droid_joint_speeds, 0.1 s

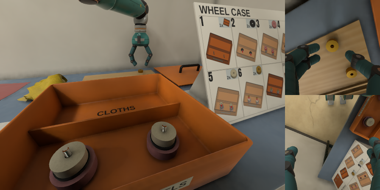R joints 111 52 -49 114 123 -110 7, 293 -83 342, 0 0 -100, 0 100 0, 126, tips 0 -75 146, 12 74 147, -12 74 147. L joints 83 50 -66 17 -92 88 -72, 590 498 62, -1 0 -100, 56 -83 0, 46, tips 0 32 145, 12 -31 146, -12 -31 147. Torso joints 481. Base. Head 45 30. Camera 172 64 201, 61 61 -50, 71 -71 0

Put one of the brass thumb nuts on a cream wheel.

[0.00, 0.00, 0.00, 0.00, 0.00, 0.00, 0.00, 0.00, 0.000, 0.000, 0.000, 0.000, 0.000, 0.000, 0.000, 0.000, 0.000, 0.00, -0.07, 0.00, -0.13, 0.00, -0.03, -0.06, 0.63, 0.000, 0.000, 0.000, 0.000, 0.000, 0.000, 0.000, 0.000, 0.000, 0.000, 0.000, 0.000, 0.00, 0.00, 0.00]
